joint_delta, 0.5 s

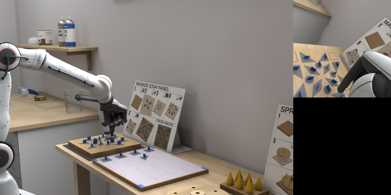R joints 17 4 113 34 44 -81, 622 -46 81, 8 5 -100, 92 38 9, 3, tips 22 49 176, 22 84 178, 9 62 105, -14 57 94, -31 56 84. Torso joints 411. Base. Camera -714 -1311 563, 78 61 -17, 61 -79 -3

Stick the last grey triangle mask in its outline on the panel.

R559475529462403669501t500500500i500500500m500500500r500500500l500500500
